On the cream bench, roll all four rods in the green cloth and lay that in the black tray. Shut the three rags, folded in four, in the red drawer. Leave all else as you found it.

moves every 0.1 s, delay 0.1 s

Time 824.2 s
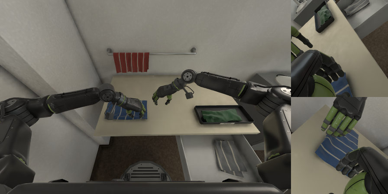C549 R527617341497600500400497501046t515516625i521578625m504578625r487578622l473580610e607558295 L489621321503600503400503494031t515476624i521430625m504430625r487429622l472428609e394568291 E500549

R482499496 L486495517499500500500
R477498493500501500500 L481494520
R472497488 L477493521499501500500
R469497486 L474492521
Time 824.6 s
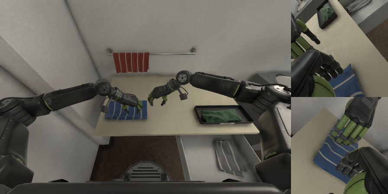C549 R519617339497600500400497502046t515516625i521578625m504578625r487578622l473580610e605558297 L482619328503600501400503495046t515484624i521423625m504422625r487422622l472420609e393567289 E500549

R468498485e485495511 L472494522
R468498486e482495512 L471496523
R469499487e481495512 L471498523
R469501486 L472499522
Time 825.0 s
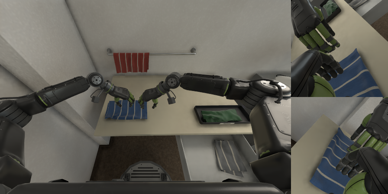C549 R505617333497600500400497502046t515516625i521578625m504578625r487578622l473580610e598556302 L470618339504600501400504495047t515484624i521423625m504422625r487422622l472420609e391566288 E500549

R472501487 L474499519
R476500489 L477498515
R483501491 L482499511
R489501493 L488499507
